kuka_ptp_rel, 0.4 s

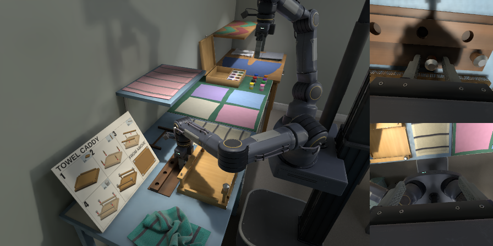R joints -38 20 24 66 -19 114 57, 309 -6 517, 0 0 -100, 0 -100 0, 110. L joints 47 74 67 83 -88 80 34, 540 287 20, 0 0 -100, 0 -100 0, 44. Torso joints 503. Base. Camera 188 1044 794, 35 -76 -54, -91 -42 0

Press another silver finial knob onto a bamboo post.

L: PTP_REL {A1 0.03, A2 -0.01, A3 0.00, A4 -0.06, A5 0.10, A6 0.02, A7 -0.13}
L: GRIP(0.0)
